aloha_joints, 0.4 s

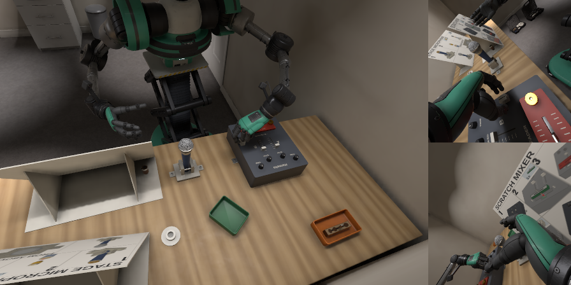R joints -37 26 32 128 142 -32 -3, 393 -299 213, 45 88 16, 89 -46 0, 96, tips 15 -12 123, 21 106 124, 4 106 125, -13 107 122, -28 104 102. L joints 83 30 -78 73 108 -70 -63, 549 42 106, 1 -1 -100, 15 99 -1, 33, tips 15 -23 124, 24 -71 125, 6 -71 125, -10 -41 66, -21 -40 59. Torso joints 218. Base. Camera 978 -385 744, -54 37 -76, 48 87 8
[1.454, 0.521, -1.361, 1.275, 1.889, -1.225, -1.096, 0.34, 0.015, -0.023, 0.124, 0.024, -0.071, 0.125, 0.006, -0.071, 0.125, -0.010, -0.041, 0.066, -0.021, -0.040, 0.059, -0.645, 0.457, 0.564, 2.227, 2.471, -0.560, -0.060, 1.00, 0.015, -0.012, 0.123, 0.021, 0.106, 0.124, 0.004, 0.106, 0.125, -0.013, 0.107, 0.122, -0.028, 0.104, 0.102, 0.218, 0.000, 0.000, 0.000]

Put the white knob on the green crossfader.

[1.439, 0.516, -1.362, 1.264, 1.883, -1.215, -1.109, 0.24, 0.015, -0.027, 0.124, 0.024, -0.065, 0.125, 0.006, -0.064, 0.125, -0.010, -0.041, 0.066, -0.022, -0.040, 0.058, -0.645, 0.457, 0.564, 2.227, 2.471, -0.560, -0.060, 1.00, 0.015, -0.012, 0.123, 0.021, 0.106, 0.124, 0.004, 0.106, 0.125, -0.013, 0.107, 0.122, -0.028, 0.104, 0.102, 0.218, 0.000, 0.000, 0.000]
